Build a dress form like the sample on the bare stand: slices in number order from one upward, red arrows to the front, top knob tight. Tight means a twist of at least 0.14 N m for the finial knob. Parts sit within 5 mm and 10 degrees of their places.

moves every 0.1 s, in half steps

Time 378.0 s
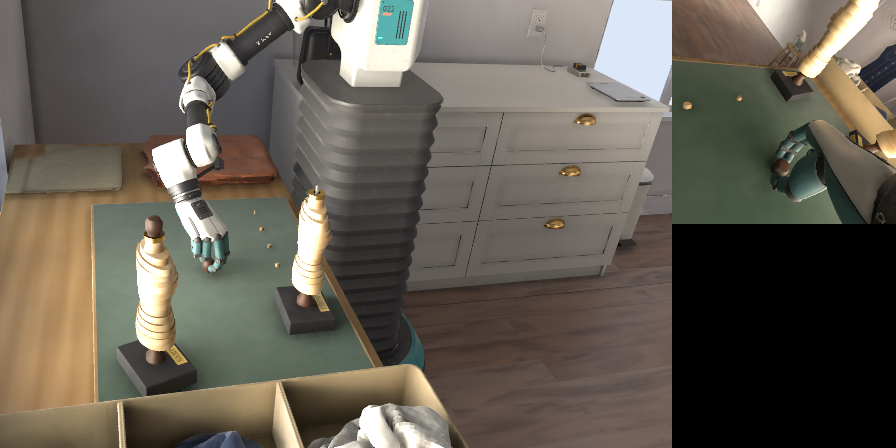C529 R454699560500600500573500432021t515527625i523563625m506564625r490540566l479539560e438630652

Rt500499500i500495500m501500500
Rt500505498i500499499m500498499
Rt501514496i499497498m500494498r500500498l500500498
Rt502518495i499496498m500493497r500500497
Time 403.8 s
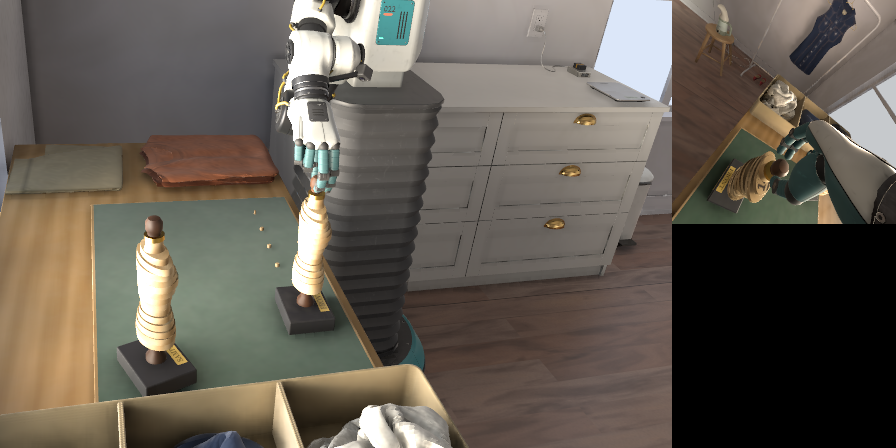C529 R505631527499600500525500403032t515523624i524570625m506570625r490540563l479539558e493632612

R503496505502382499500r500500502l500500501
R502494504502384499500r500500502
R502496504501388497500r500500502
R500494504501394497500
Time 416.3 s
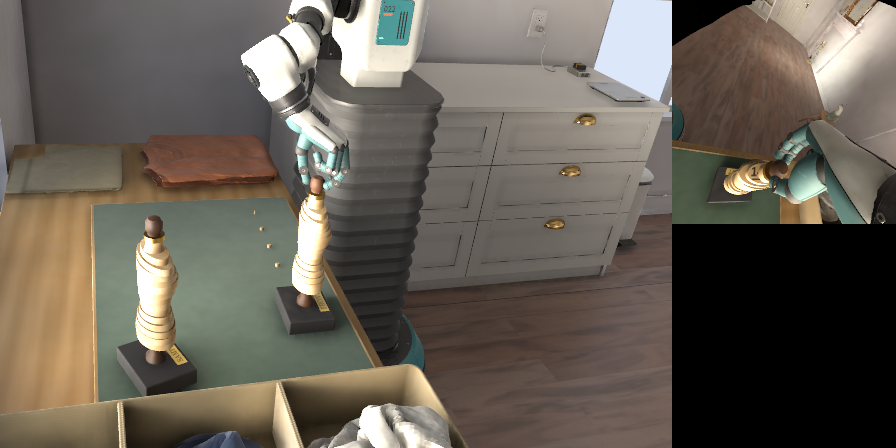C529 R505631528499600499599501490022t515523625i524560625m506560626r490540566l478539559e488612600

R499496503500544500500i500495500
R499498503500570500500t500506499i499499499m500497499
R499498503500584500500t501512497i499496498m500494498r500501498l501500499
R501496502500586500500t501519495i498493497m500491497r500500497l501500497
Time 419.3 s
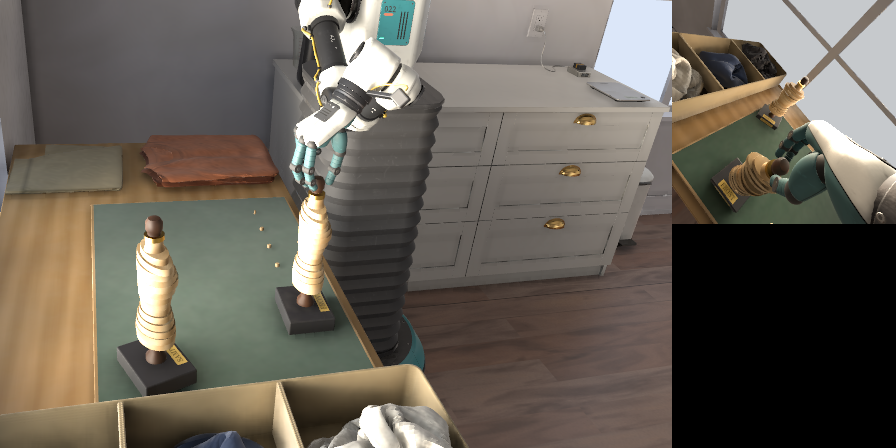C529 R505632527501600500425501434028t515523624i524565625m505567626r490542556l478542551e518627610

R501496502498382501500i500505500m501504499r500498506l501497506
R501496502498382501500m501500500r500500503l500498503
R502496504500384500500t500501500r500500502l500500502
R502496504500384500500r500500502l500500502
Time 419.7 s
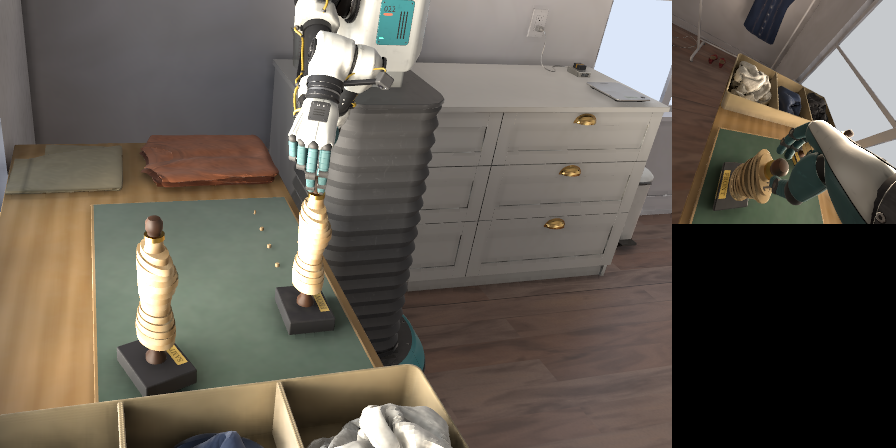C529 R505632527499600500494500400032t515523624i524570625m506570625r490540562l478540556e503633613

R504496505499382498500
R503496505501382497500r500500502
R502494504501382497500r500500502l501500501
R500494504501382497500
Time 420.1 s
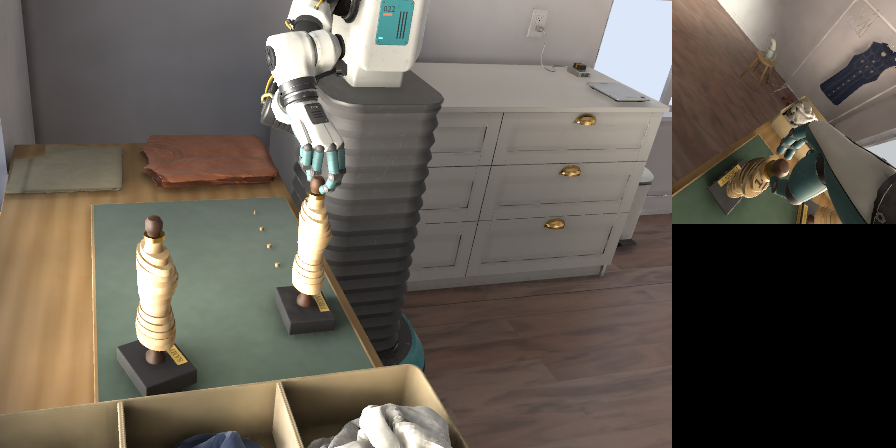C529 R505632528499600500567501426032t515523624i524570625m506570625r490540565l478540558e487627609

R500494504501386497500l501500501
R500496504499392498500r500500501
R503494505499422498500
R503494505499460498500
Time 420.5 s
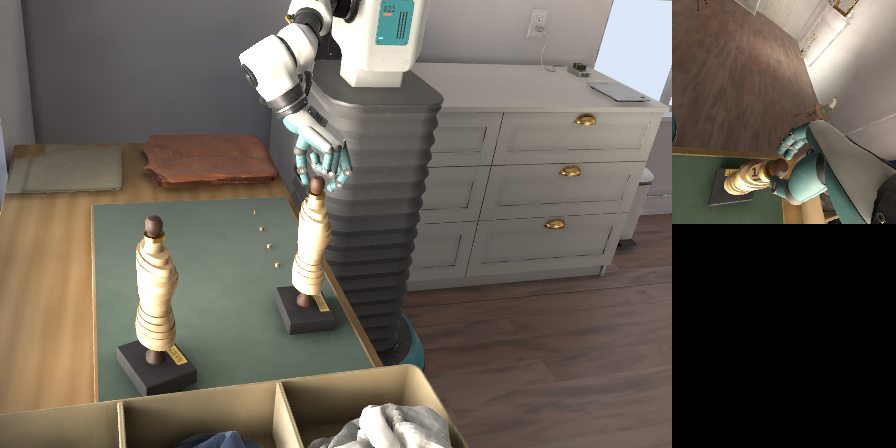C529 R505632528500600500599500486032t515523624i524570625m506570625r490540566l479540559e488613601

hold
hold
hold
hold
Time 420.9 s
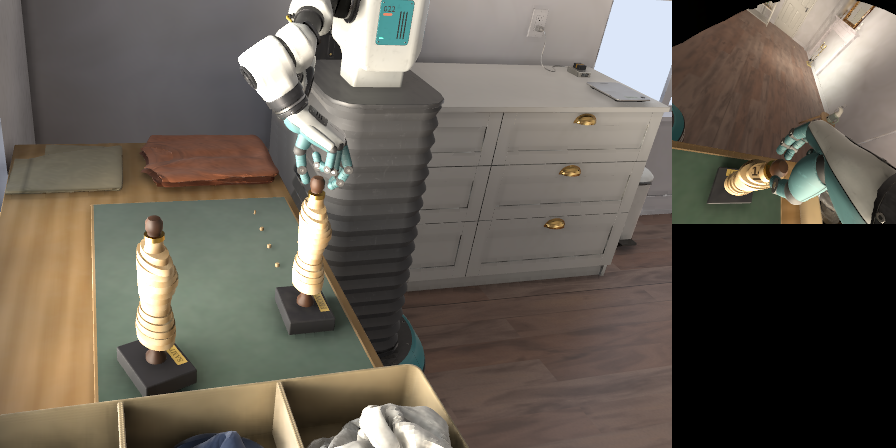C529 R505631528501600500600499491032t515523624i524570625m506570625r490540566l479540559e488611600

Rt500502500i500498500m500498500
Rt500504500i500495500m500495500
Rt500504500
Rt500501500i500495500m500495500
R502496504501502502500t500499500i500495500m500495500
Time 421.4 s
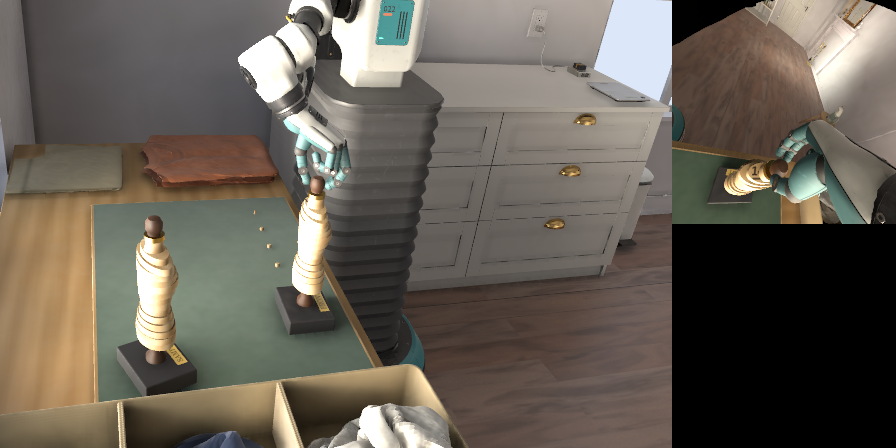C529 R505632528500600500600499491025t515525624i524565625m506565625r490540566l479540559e488611600

Ri500495500m500495500
Ri500495500m500495500
Ri500495500m500501500
R502498504500502500500i500495500
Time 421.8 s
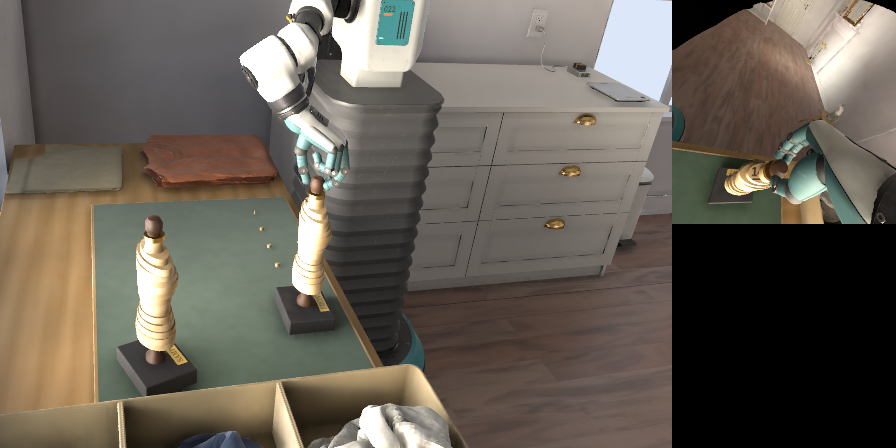C529 R505632528500600500599500490022t515524624i524560626m506561626r490540566l479540559e488611600

R499498503500524500500t500507499i499497499m500496499
R499498503498556501500t501516496i498494497m499491497r500500497l500500498
R499498503498578501500t501517496i498494497m499490497
R501496502500586500500t502518495i498492497m499491496r500500497l501500497
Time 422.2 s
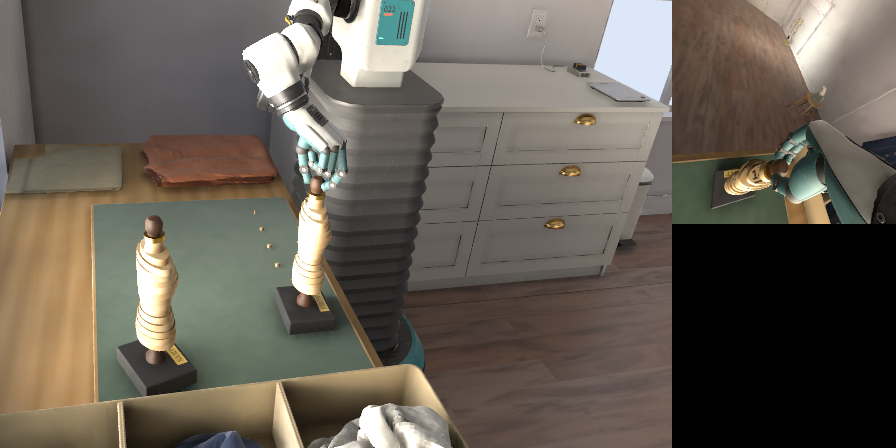C529 R505632528500600500592500461018t514527624i524559625m506561625r490540564l479540558e485620605

R501496502500588500500t502520494i498490496m500489495r500500497
R503496501500588500500t503523493i498489496m500488495l501500498
R501496502500586500500t503524492i498488495m500487494r500500497l500500498
R501496502500586500500r500500497l500500498
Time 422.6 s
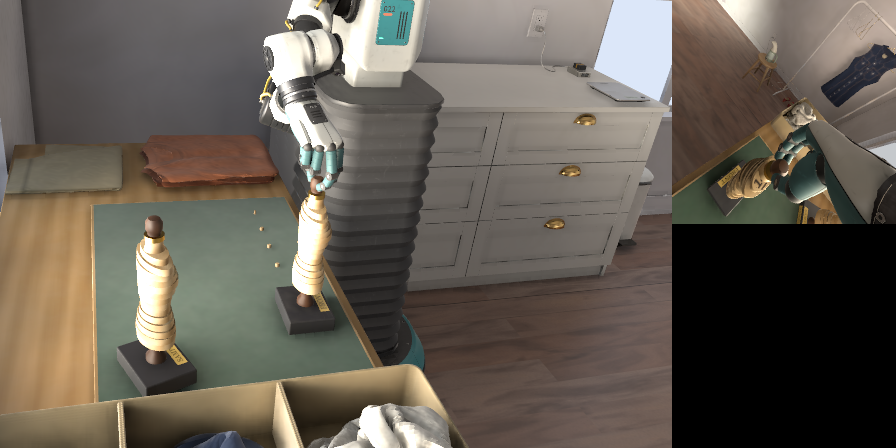C529 R505632527500600500555500416017t514527624i524559625m506561625r490540561l479540555e488629611

R501496502500586500500l500500498
R501496502501586502500r500501497l500501498
R502496504501586502500
R502496504501586502500
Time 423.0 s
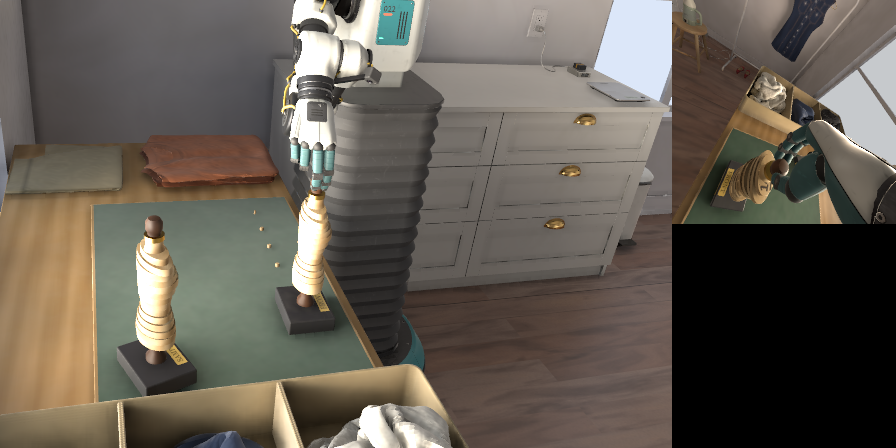C529 R505632527501600500500500400017t514528624i524559625m507561625r490541558l479541553e501633613

R502496504500588500500r500501498l500501498
R502496504500586500500
R502496504501586502500
R502496504503586501500i498488496r500502499
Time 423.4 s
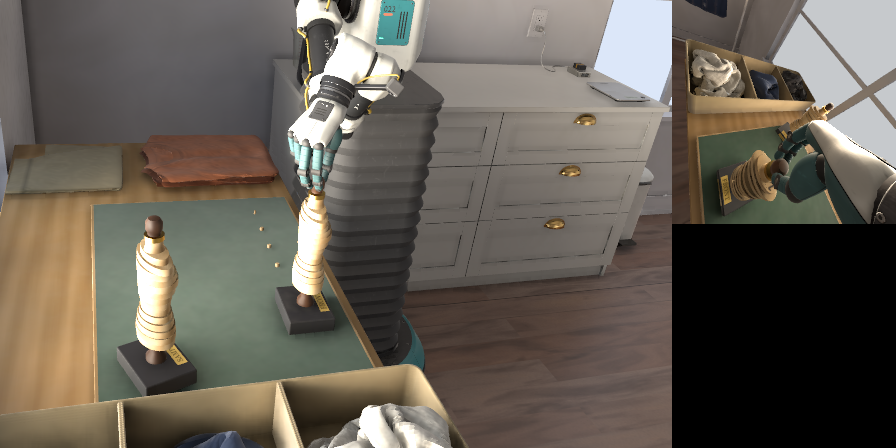C529 R504632527501600499450500413017t514528624i524559625m507561625r490541556l478541551e514631612

R502496504502586499500
R502496504500586500500
R502496504501584502500
R504496503503560501500
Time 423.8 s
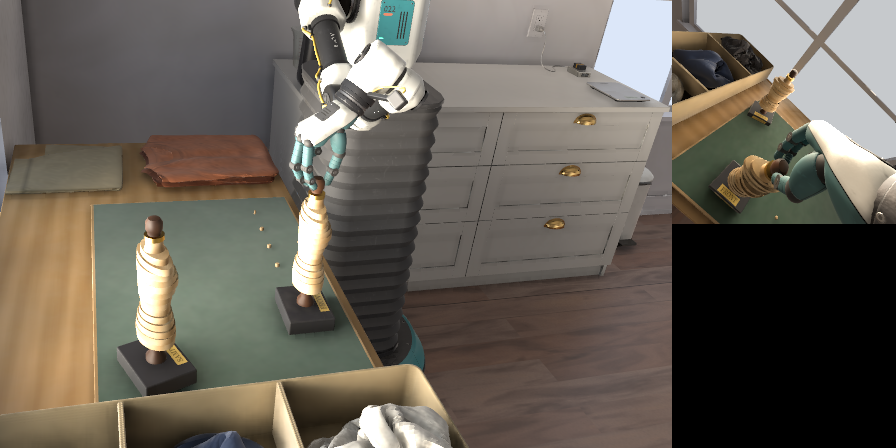C529 R504632527500600498411500455017t514528624i524559625m507561625r490543556l478542551e520622608

R504496503502528499500
hold
hold
Rt503520494i497490496m499489495
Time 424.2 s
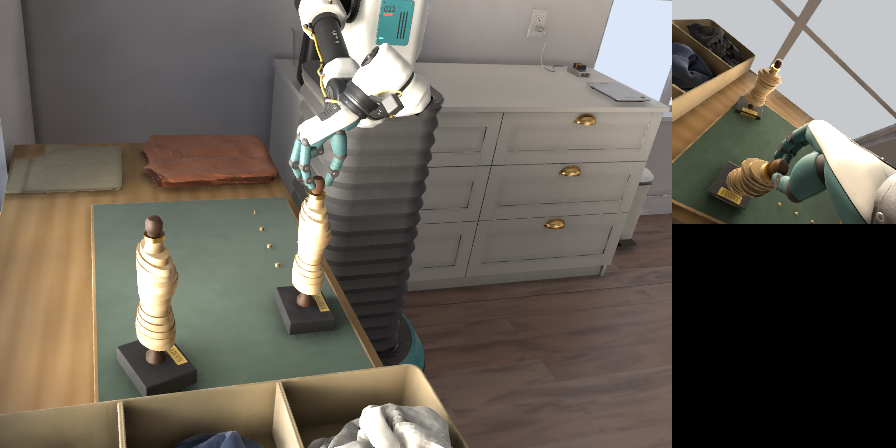C529 R504632527500600499404500473017t514528624i524559625m507561625r490543556l478542551e521619606

R503496505503492501500t501509498i499496499m499495498
R504496503503456501500t500499500i500501500m500501500
R504498503502414499500t500497500i501502500m500503500
R504498503502388499500t500495500i500504500m501504500
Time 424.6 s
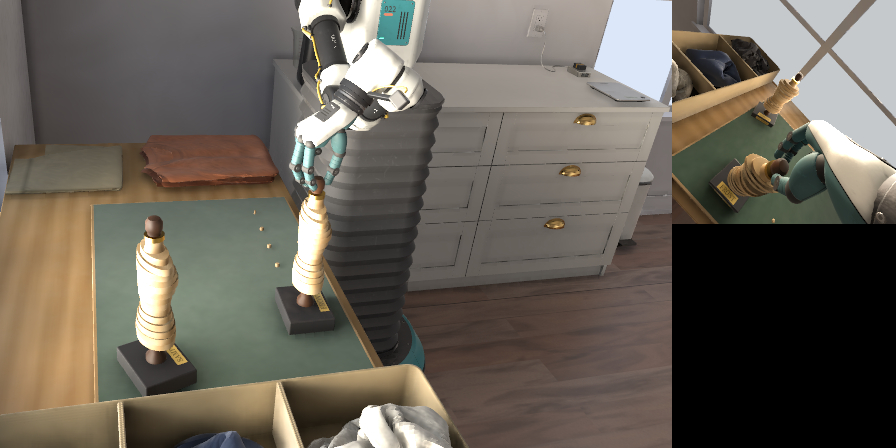C529 R504632527500600500420500440022t514526624i525561626m506564626r490543556l478542551e519624609

R502498504500382500500t500493500i500510499m500508499r500498504l500499503
R504496503500384500500t501497500i499510499
R502496504499384498500t501500500i499506500m500504500r500498507l501498506
R504496503499384498500t501502500l500499504
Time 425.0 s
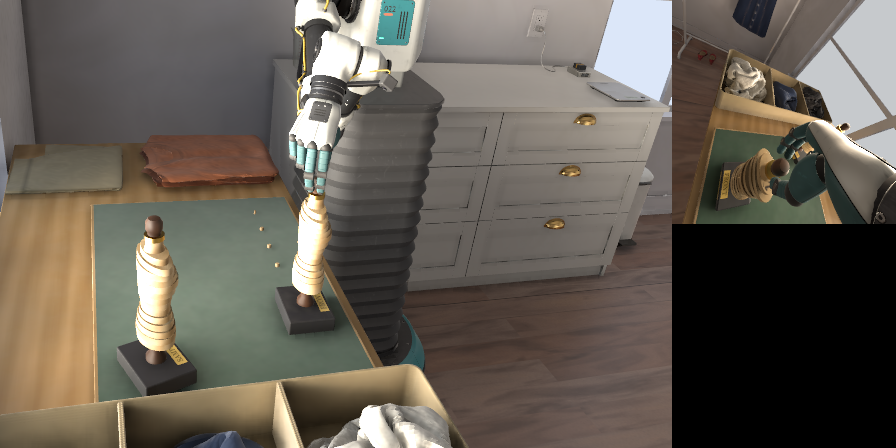C529 R505632527500600501476501403034t514522624i524571625m507571625r490541560l478540554e507633613

R502496504499382498500m500499500l500500503
R502496504500382500500i500499500r500500502l500500502
R502496504499382498500r500500502
R502496504501384497500
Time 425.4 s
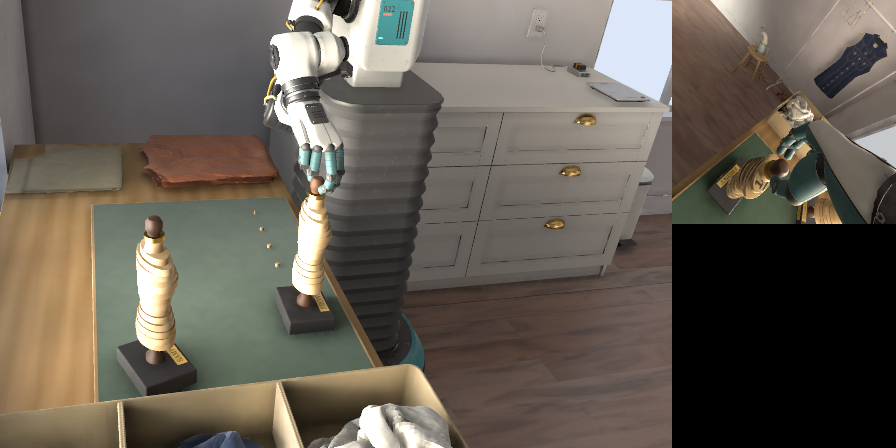C529 R505632527499600500561501420032t515523624i524570625m507570625r490541564l478539558e489630611

R501496506501384497500r500500502l501500501
R500494504501386497500
R500494504499392498500l500500501
R502494504499424498500
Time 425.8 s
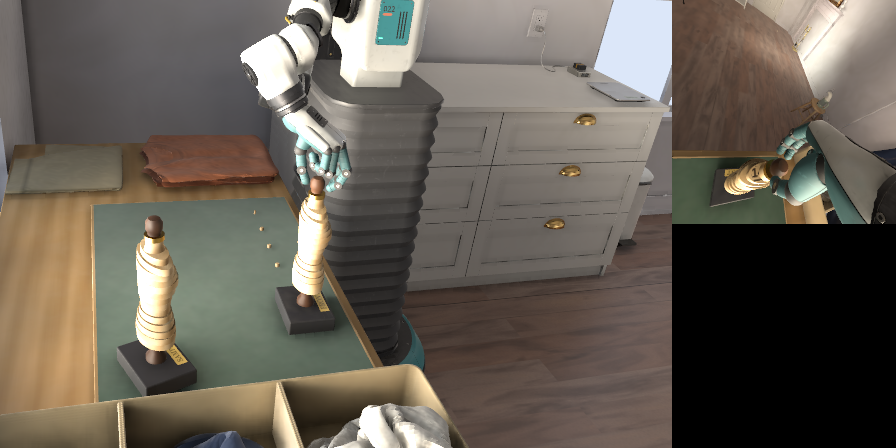C529 R505632528500600500598500482032t515523624i524570625m507570625r490541566l479539559e486616602

R503494505
R501496506500492500500
hold
hold
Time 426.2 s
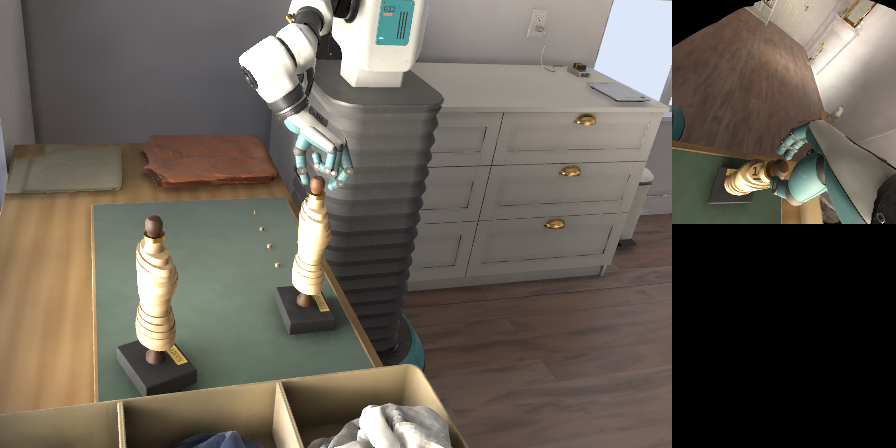C529 R505632528500600500600500490032t515523624i524570625m507570625r490541566l478539559e488612600

hold
Rt500502500i500497500m500497500
Rt500504500i500495500m500495500
hold
Rt500501500i500495500m500495500
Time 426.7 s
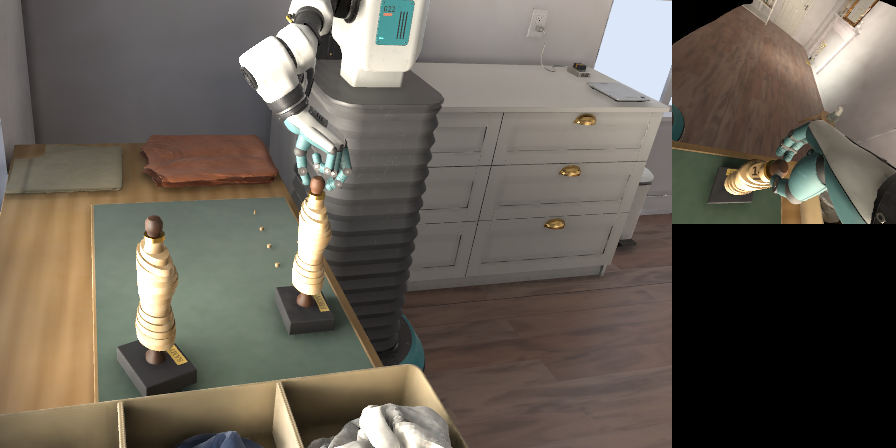C529 R505632528500600500600500490026t515525624i524566625m507566625r490541566l478539559e488612600

Rt500498500i500495500m500495500
R504496503500502500500i500495500m500495500
Ri500495500m500495500
R502496504i500495500m500501500
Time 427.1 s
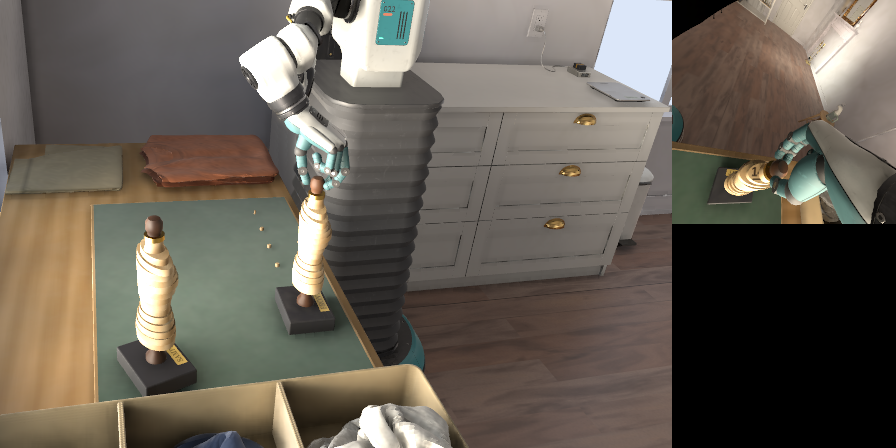C529 R505632528500600500599500489022t515523624i524560625m507561625r490541566l478539559e488612600

R500496504500502500500i500495500
R499496503500526500500t500501500i500498500m500499500
R499498503501558502500t501508499i499497499m499494499r500500499
R499498503499580503500t501513497i498494497m499492497r500500497l501500497
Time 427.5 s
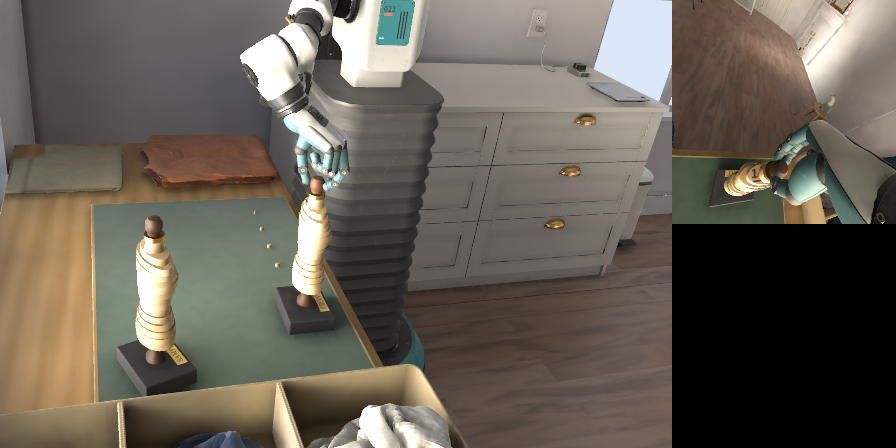C529 R505632528500600500596500473021t515524624i524558626m506561626r490541566l478539559e486616603

R501498502498586501500t501515497i498493497m499492497
R500496500500588500500t502516496i498492497m500491496r500500497
R500496500500588500500t502519494i498490496m500489495r500500497l501501498
R501496502500588500500t502521494i498489496m500488495l501501498
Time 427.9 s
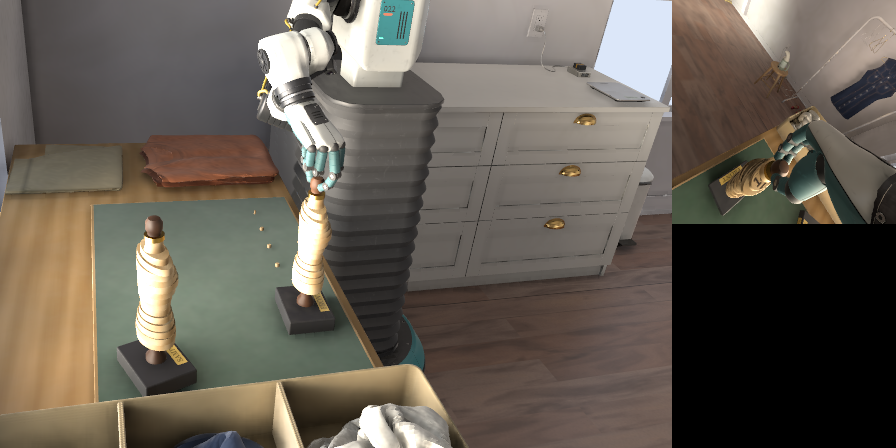C529 R505632528500600500565500424018t515527624i524558625m506561626r491541562l479540556e486628610

R502496504500586500500t502519494i498490496m499489495r499500497l500500498
R501496502500586500500t501516496i498491497m499490496r499500497l500500498
R501496502500586500500t502519494i498490496m499489495l500500498
R502496504500586500500t502522493i498489495m500487494r500501497l500501498
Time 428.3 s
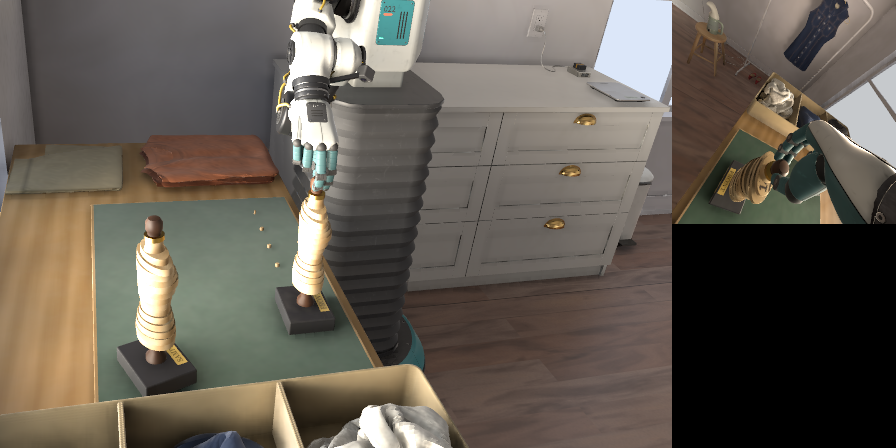C529 R505632527501600500512500401017t515527624i524558625m506561626r490540559l479540553e498633613

R500496504501586502500t503523492i498488495l500501498
R500496504503584501500
R502496504503586501500r500501499l500501499
R502496504500586500500
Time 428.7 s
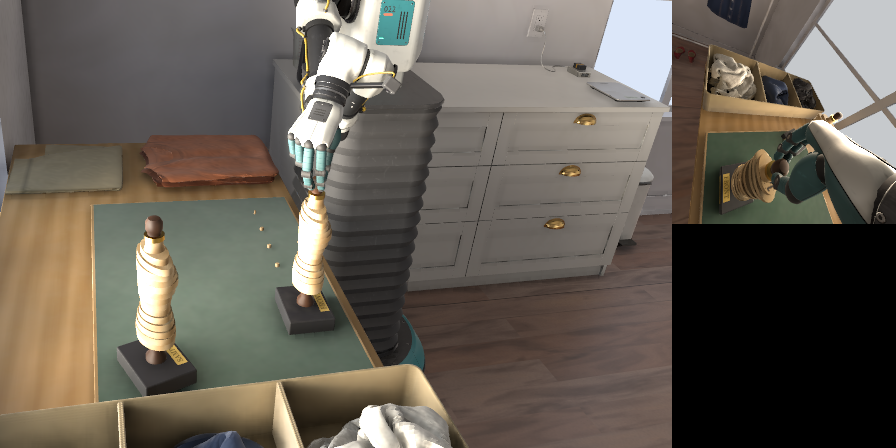C529 R505632527501600500463500407017t515528624i525557625m507561626r490541557l478541552e511632612

R502496504500586500500
R502496504500586500500m498486494r500501499
R502496504503588501500
R503496505503582501500
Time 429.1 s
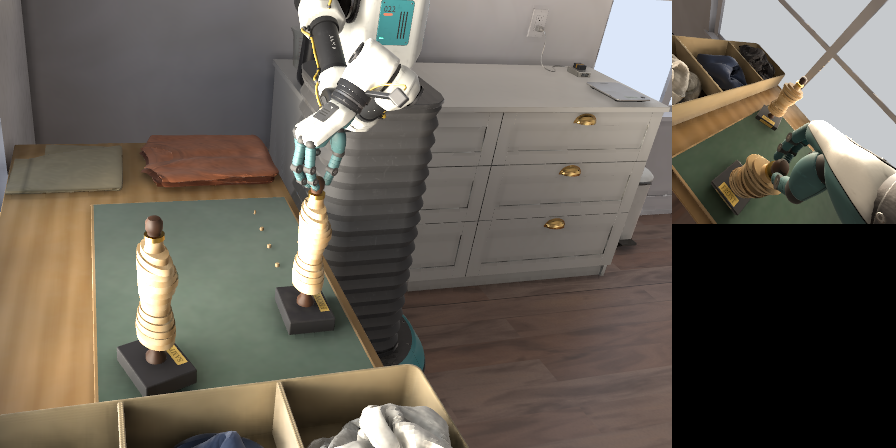C529 R504632527501600498414500450017t515528623i524557625m506561626r490542556l478542551e519625609

R503496505503558501500
hold
hold
hold
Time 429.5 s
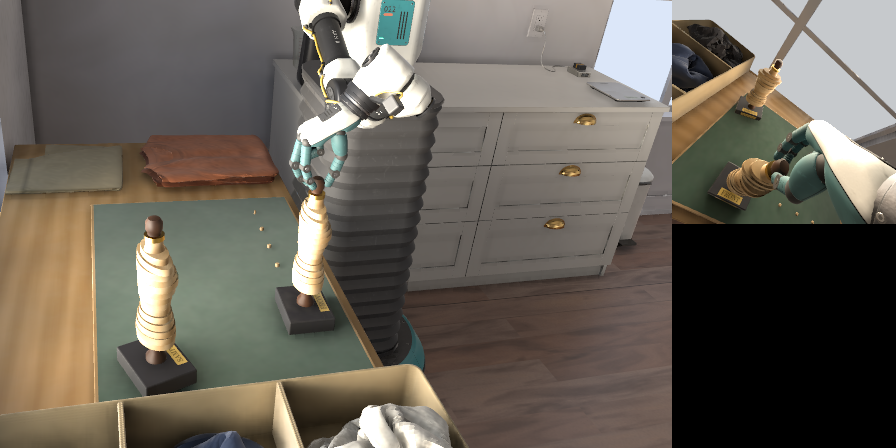C529 R504632527500600499404499473017t515528623i524558625m506561626r490543556l478542551e521619606

Rt501513497i498494498m500492497
R503496505504492498500t500501500i500499500m500499500
R503496505504454498500t500498500i500502500m500502500
R504498505504414498500t500496500i500503500m500504500
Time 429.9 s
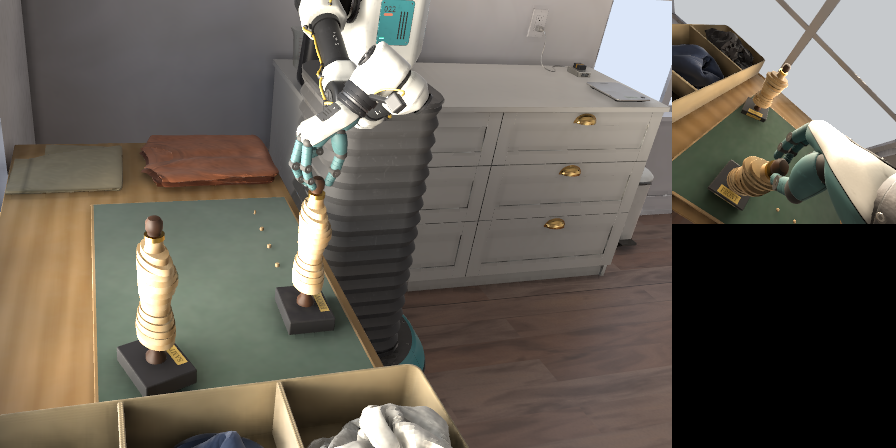C529 R504632527501600500410501456021t515526624i525560626m506563626r490543556l478542551e521621607

R504498503502388499500t499494499i501510499m500508499r500499502l500499501
R503496501500384500500t500495500i500510499m500508499r500499504l501498503
R501496502500382500500t500500501i499509499l501497504
R504496503499382498500i499503500m500501500r500499506l501499505
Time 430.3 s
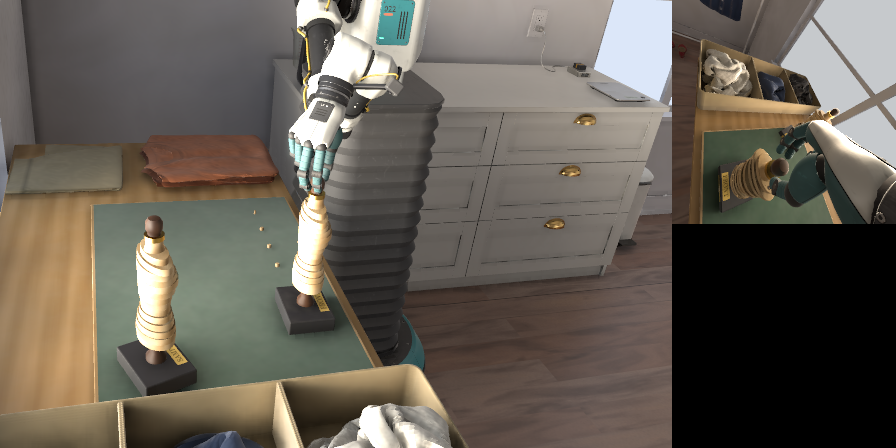C529 R504632527500600501467501406034t515522624i524571625m506571625r490541560l479539554e511632612

R504496503499382498500
R504496503499382498500r500500504l500500502
R503498505500384500500r500500502l500500502
R503496505499384498500r500500502
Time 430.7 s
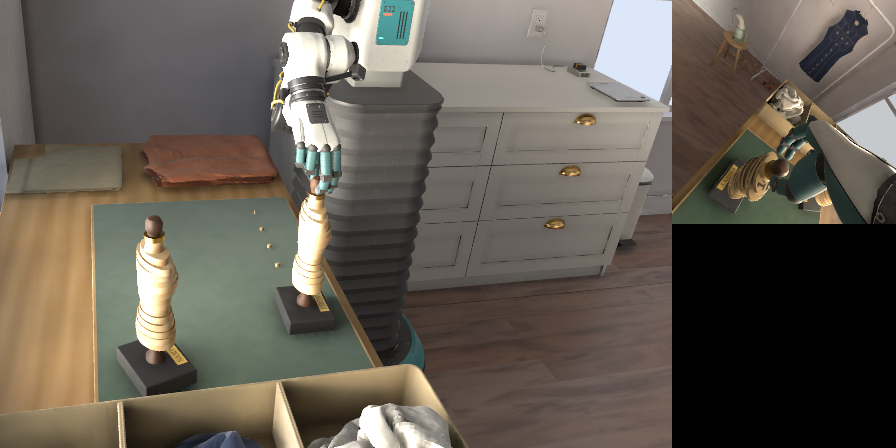C529 R505632527498600501544501410032t515524625i524570625m506570625r490541564l479539558e493632611

R503496505501384497500l500500502
R500494504501382497500r500500502
R500494504501386497500
R500494504501394497500
